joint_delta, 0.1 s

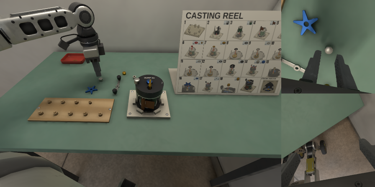R joints 130 64 -103 95 -71 111 -148, 400 -357 1075, 0 0 -100, 0 -100 0, 110. L joints 98 66 -95 95 94 -92 -23, 449 362 905, -1 0 -100, 79 61 -1, 27. Torso joints 329. Base. Head 22 45. Camera 116 30 1204, 65 26 -71, 37 -93 0

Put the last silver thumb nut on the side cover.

L486503497504489518560500 B500500500
